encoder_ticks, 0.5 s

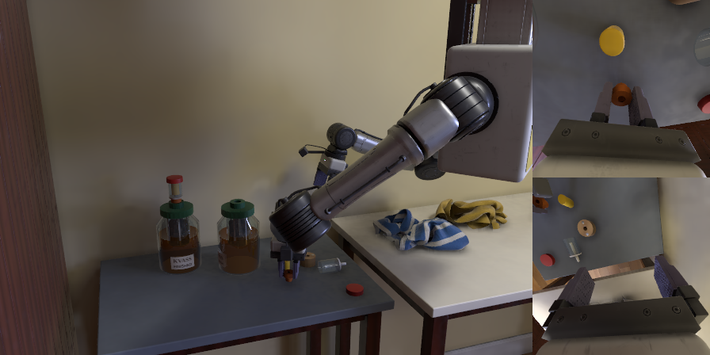R joints 35 23 -44 106 42 -96 4, 501 -95 207, 20 22 -96, 74 -68 0, 94. L joints 46 35 -80 90 53 -74 -10, 463 176 39, 0 0 -100, -92 -39 0, 28. Torso joints 446. Camera -227 1241 715, 56 -78 -30, -82 -58 -2
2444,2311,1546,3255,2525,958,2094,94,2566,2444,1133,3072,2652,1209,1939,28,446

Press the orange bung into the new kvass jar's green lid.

2445,2311,1547,3255,2525,957,2094,94,2648,2463,1203,3154,2727,1066,2145,0,445
